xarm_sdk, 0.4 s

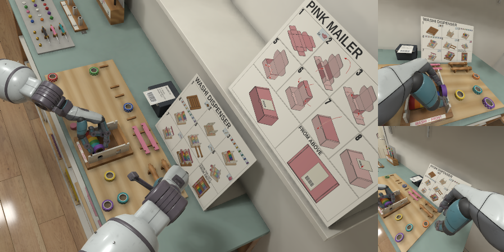R 755 -346 294, -12 29 -95, 92 40 0, 26, tips 21 35 153, 30 81 155, 6 81 155. L 683 -2 86, 2 -64 -77, -100 -4 0, 20, tips 21 -30 153, 23 -85 155, 9 -56 79. Base. Camera 403 -839 1388, 39 48 -79, 88 -45 16
right.set_servo_cartesian([754.6, -345.8, 294.5, 179.9, -18.4, 113.4])
right.set_gripper_position(187)
right.move_thumb(21.1, 34.5, 153.2)
right.move_index(30.1, 80.9, 154.8)
right.move_middle(5.6, 81.4, 154.6)
left.set_servo_cartesian([683.3, -1.8, 86.0, 179.7, -40.0, -87.4])
left.set_gripper_position(139)
left.move_thumb(21.1, -30.3, 153.2)
left.move_index(22.6, -84.8, 154.8)
left.move_middle(9.1, -55.5, 78.7)
base.move(0.0, 0.0, 0.0)

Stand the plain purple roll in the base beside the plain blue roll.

right.set_servo_cartesian([754.9, -346.0, 294.7, 179.9, -18.3, 113.5])
right.set_gripper_position(188)
right.move_thumb(21.0, 34.7, 153.2)
right.move_index(30.1, 81.4, 154.6)
right.move_middle(5.6, 81.5, 154.6)
left.set_servo_cartesian([683.3, -2.0, 59.7, 179.7, -40.1, -87.4])
left.set_gripper_position(29)
left.move_thumb(22.4, -44.8, 150.1)
left.move_index(24.5, -70.8, 151.8)
left.move_middle(9.1, -55.6, 78.7)
base.move(0.1, 0.1, 0.0)
